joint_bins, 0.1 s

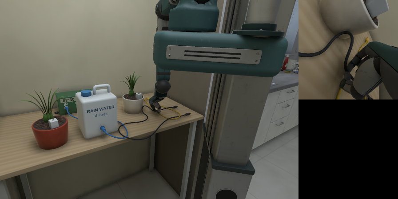R joints 72 85 107 -52 -28, 190 -409 13, -24 -19 -95, 65 -76 -1, 0, tips 18 37 107, 19 53 108, 7 45 63. Torso joints 894. Base. Camera 87 574 466, 14 -92 -35, -98 -17 4

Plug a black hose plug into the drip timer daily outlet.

128 128 128 128 128 0 128 128 128 128 128 128 128 128 128 128 128 128 128
